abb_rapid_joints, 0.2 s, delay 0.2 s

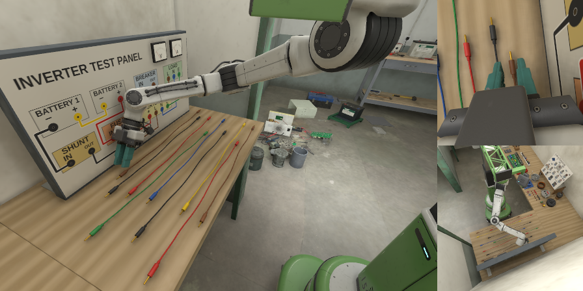R joints 39 64 -93 82 93 -61 -55, 899 115 53, -2 58 -82, 100 3 0, 24. Torso joints 534. Base. Camera 388 475 518, 31 -76 -57, -91 -41 5
MoveAbsJ [38.9,63.9,-93.3,82.2,92.9,-60.8,-55.0], vmax, fine, tool0;
g_MoveTo 24.2;
Set_torso [534.0];
Set_base [0.0,0.0,0.0];

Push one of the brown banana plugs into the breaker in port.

MoveAbsJ [38.6,63.6,-93.3,81.3,92.8,-60.7,-55.7], vmax, fine, tool0;
Set_base [0.0,-0.1,0.0];
